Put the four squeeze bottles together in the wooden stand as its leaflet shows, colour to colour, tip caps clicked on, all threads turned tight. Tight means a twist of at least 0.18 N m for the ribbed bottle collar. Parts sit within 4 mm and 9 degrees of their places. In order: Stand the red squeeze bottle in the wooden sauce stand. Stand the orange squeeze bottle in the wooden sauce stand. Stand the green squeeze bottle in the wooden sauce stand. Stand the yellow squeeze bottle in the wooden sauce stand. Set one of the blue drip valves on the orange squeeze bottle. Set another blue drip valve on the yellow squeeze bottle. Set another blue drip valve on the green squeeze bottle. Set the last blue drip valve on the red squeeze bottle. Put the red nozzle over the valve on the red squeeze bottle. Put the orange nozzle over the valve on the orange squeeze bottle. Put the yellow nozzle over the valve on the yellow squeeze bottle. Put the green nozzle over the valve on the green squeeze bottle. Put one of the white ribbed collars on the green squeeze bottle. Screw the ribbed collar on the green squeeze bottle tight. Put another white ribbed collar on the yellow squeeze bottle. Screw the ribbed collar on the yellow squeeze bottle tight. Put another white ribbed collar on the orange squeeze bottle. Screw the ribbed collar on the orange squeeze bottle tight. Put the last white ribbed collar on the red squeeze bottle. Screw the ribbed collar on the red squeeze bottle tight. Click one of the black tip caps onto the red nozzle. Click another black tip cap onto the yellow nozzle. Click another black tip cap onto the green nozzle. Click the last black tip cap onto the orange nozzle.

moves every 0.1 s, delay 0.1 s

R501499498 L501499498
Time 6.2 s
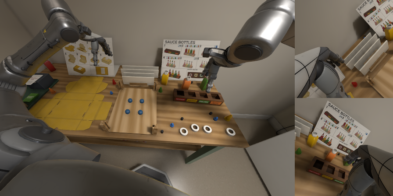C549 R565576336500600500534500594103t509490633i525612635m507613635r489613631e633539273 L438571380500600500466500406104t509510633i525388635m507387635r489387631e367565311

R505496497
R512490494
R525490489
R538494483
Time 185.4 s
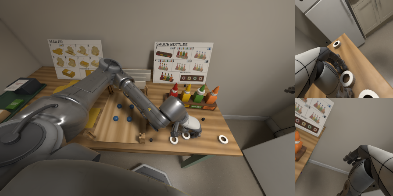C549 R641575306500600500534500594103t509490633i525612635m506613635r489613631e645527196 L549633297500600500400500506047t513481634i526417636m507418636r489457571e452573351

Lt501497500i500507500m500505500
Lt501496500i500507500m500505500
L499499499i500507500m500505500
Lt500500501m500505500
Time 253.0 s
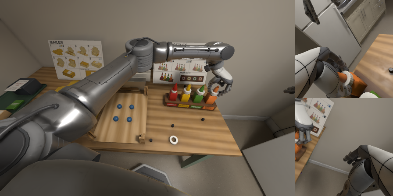C549 R641576306500600500534500594103t509490633i525612635m506613635r489613631e645527196 L596605349500600500412500547036t514477634i527425635m505424635r489453560e490549342

Lt500499500i500500499m500499500
L499499499t500501500i500499500m500498500
Lt499504500i500494500m500495500r500501502
Li499493500m501495500r500502505
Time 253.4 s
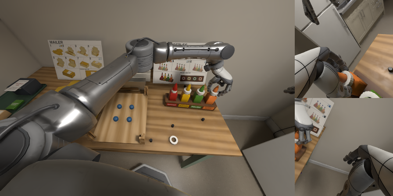C549 R641576305500600500534500594103t509490633i525612635m506613635r489613631e645527196 L596606349500600500412500548043t514480634i527421635m505420635r489454561e490549342

Lt500501500i499496500m501498500r500501506
L498498499m501500500r500501506
L498489499t500503500i499497500m501497500r500501505
L498477499t499507500i500493500m501493500r500502504
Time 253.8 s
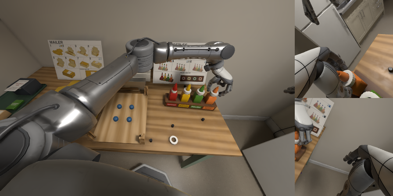C549 R641576305500600500534500594103t509490633i525612635m506613635r489613631e645527196 L596604348500600500412500548046t513480634i526418635m506418635r489455568e490548342

L494465495500502500500i500493500r500501503
L489459490500504500500i500496500m500496500e495478501
L481463484500504500500e484478505
L473474476500504500500e474483509
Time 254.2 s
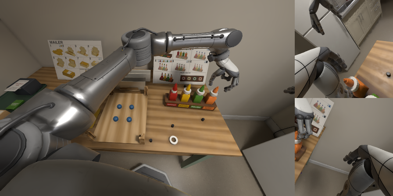C549 R641576305500600500534500594103t509490633i525612635m506613635r489613631e645527196 L592590345500600500414500551059t512487634i526412635m507412635r489456571e486540343

L465489470500505500500e468491512
L461501466499506500500e466497512
L460510465499507500500
L460514464499508501500
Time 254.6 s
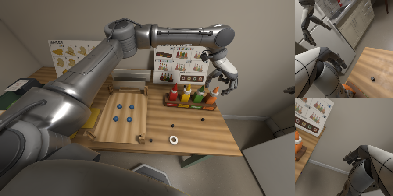C549 R641576306500600500534500594103t509490633i525612635m506613635r489613631e645527196 L578589332501600501418500558059t512487634i526412635m507412635r489456571e471537348

L460517464499508501500
L460517464499507501500e473506506
L460518464499507501500e473506505
L460517464499508500500e475506504
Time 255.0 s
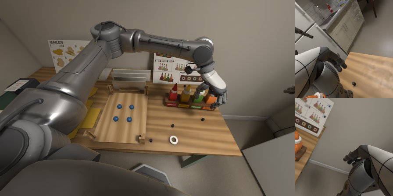C549 R641576306500600500534500594103t509490633i525612635m506613635r489613631e645527196 L562596318500600501425500566059t512487634i526412635m507412635r489456571e458538351

L460517464499508500500e478508503
L461518465499508501500e480506502
L462520465499507501500
L463523467499507501500
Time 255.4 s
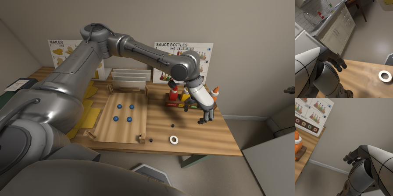C549 R641576306500600500534500594103t509490633i525612635m506613635r489613631e645527196 L546603304500600501432500574059t512487634i526412635m507412635r489456571e449540352

L466529469499506500500
L469535473499506500500
L477537480499505501500
L485537487500504501500
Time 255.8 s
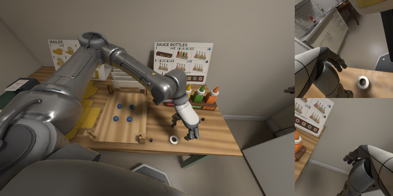C549 R641576306500600500534500594103t509490633i525612635m506613635r489613631e646527196 L534616293500600500439500579059t512487634i526412635m507412635r489456571e444549353

L493531493500503500500
L497524496
L498513499
L498505499
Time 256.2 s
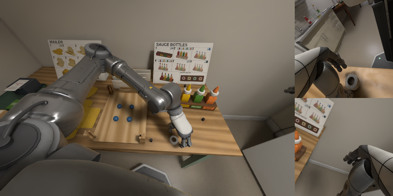C549 R641576306500600500534500594103t509490633i525612635m506613635r489613631e645527196 L532627291500600500441500581059t512487634i526412635m507412635r489456571e444558353

hold
hold
L498507499t500498500i500501500m500501500
L498513499t501495500i500504500m500504500
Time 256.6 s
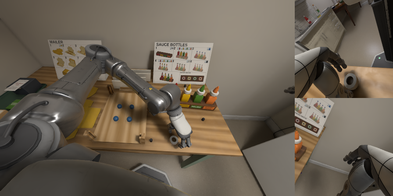C549 R641576306500600500534500594103t509490633i525612635m506613635r489613631e645527196 L532628291500600500441500581059t513487634i526412635m507412635r489456571e444559353

L498514499t501494500i500505500m500505500
L499511500i500505500m500505500
Lt501496500i500505500m500505500
L499502499t501497500i500505500m500505500
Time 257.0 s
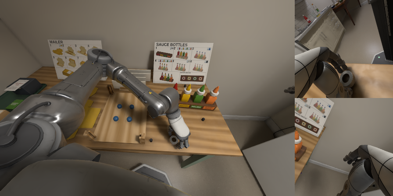C549 R641576306500600500534500594103t509490633i525612635m506613635r489613631e645527196 L532633291500600500441500581046t513481634i526418635m506418635r489456571e444562352

Lt501497500i500505500m500505500
Lt501497500i500505500m500505500
Lt501497500i500505500m500505500
Lt501496500i500505500m500505500
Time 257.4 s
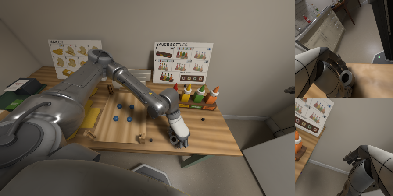C549 R641576306500600500534500594103t509490633i525612635m506613635r489613631e645527196 L532633291500600500441500581038t514478634i526424635m506424635r489456571e444563353

Lt500501500i500499500m500505500
Lt500496499i499502499m500501499
Lt501488498i499505499m500504498r500500497
Lt501485497i499507499m500504498
Lt501487498m500505498r500500497
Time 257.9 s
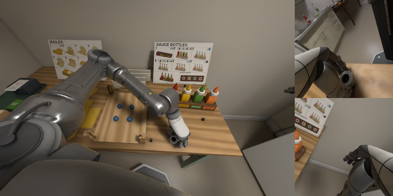C549 R641576306500600500534500594103t509490633i525612635m506613635r489613631e645527196 L532633291500600500441500581035t514477634i525425635m506426635r489456570e444563353

Lt501487497i499507498m500506498r500500497
L499492500500499500500t501487497i499508498r500500497
L499480502500497500500t501486497r500500497e499483501
L499470506500493500500t501486497m500507498r500499497e494476501
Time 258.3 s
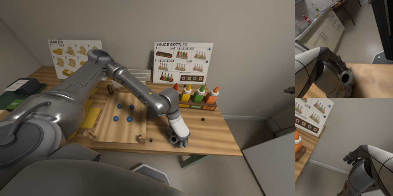C549 R641576306500600500534500594103t509490633i525612635m506613635r489613631e645527196 L532631291500600500440500580035t514476634i526425635m507426635r489456566e443560353

L500466511500487500500t501485497r500499497
L500468516500483500500t501485497r500499497
L501471519500481500500t501484497i499509498
L501474519500481500500t501482496m500508497r500499498
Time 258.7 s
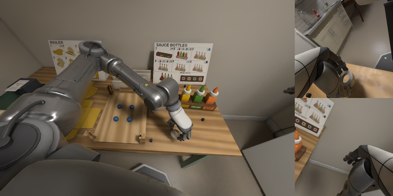C549 R641576306500600500534500594103t509490633i525612635m506613635r489613631e645527196 L533619297500600500426500567034t514476634i526425635m507426635r489455562e437552353

L502476519500481499500t501482496i499510498
L501479519500481499500t501482496r500498499
L501480519500481500500t501482496
L501481519500481500500t501482496
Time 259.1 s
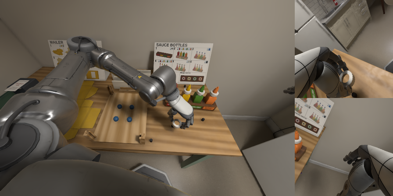C549 R641576306500600500534500594103t509490633i525612635m506613635r489613631e645527196 L534609305500600499410500544034t514476634i526425635m507426635r489453560e430549352

L502482519501481500500t501482496
L501483518501480500500t501482496
L501483517501481500500t501482496
L501483517500481500500t501482496
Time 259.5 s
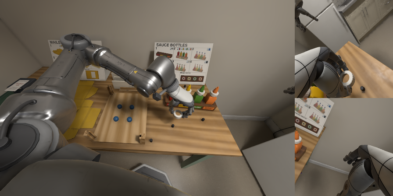C549 R641576306500600500534500594103t509490633i525612635m506613635r489613631e645527196 L535601314500600500401500513034t514476634i526425635m507426635r489453560e428546351

L501483518500481499500t501482496
L501483517501481499500t501482496
L501484517501481500500t501482496
L501484516501481500500t501482496m500508498e503488500
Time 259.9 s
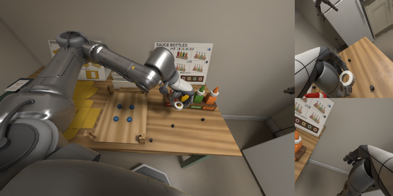C549 R641576306500600500534500594103t509490633i525612635m506613635r489613631e645527196 L536595321500600500401500489034t514476634i526425635m507426635r489453560e427544351

L501484516500481500500t501482496
L501484516500481500500t501482496
L501484517501481500500t501482496
L501484517501481500500t501482496
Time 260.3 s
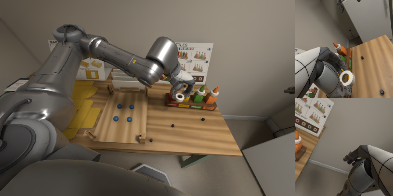C549 R641576306500600500534500594103t509490633i525612635m506613635r489613631e645527196 L537588328500600499407500462034t514476634i526425635m507426635r489453560e429538351

L501483516501481500500t501482496
L500483516500481500500t501482496
L500483517500481500500t501482496
L501484517501481501500t501482496
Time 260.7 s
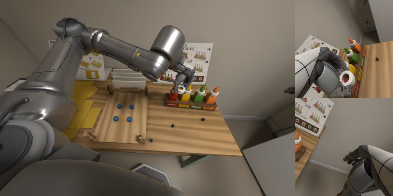C549 R641576306500600500534500594103t509490633i525612635m506613635r489613631e645527196 L538582335501600499422500438034t514476634i526425635m507426635r489453560e432533350

L501484517501481501500t501482496
L501483517501481500500t501482496
L501482518501481500500t501482496
L501482518500481500500t501482496e515484497
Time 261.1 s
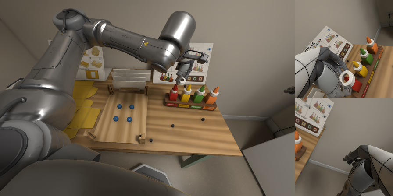C549 R641576306500600500534500594103t509490633i525612635m506613635r489613631e645527196 L538575343500600500442500419034t514476634i526425635m507426635r489453560e438528350

L501482518500481500500t501482496e514484497
L501483519501482500500t501482496e515486497
L501486519501483500500t501482496
L501493516501485500500t501482496
